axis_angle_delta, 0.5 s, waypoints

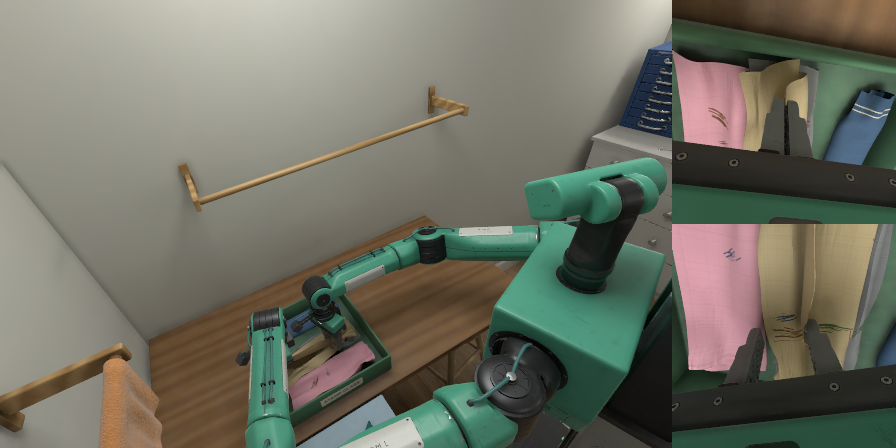R 541 259 830, -13 1 -99, 99 0 -13, 42. L 591 411 866, 14 -4 -99, 94 -30 14, 2. Base. Camera 29 605 1730, 61 -52 -60, -71 -69 -13

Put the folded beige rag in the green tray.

right position: 0.2 0.2 0.0; rotation: 0.06 -0.75 -0.66 0.2; gripper: 3.2
left position: 0.0 0.0 0.0; rotation: -0.05 0.58 -0.81 0.5; gripper: 0.3
base: 0.0 0.0 0.0
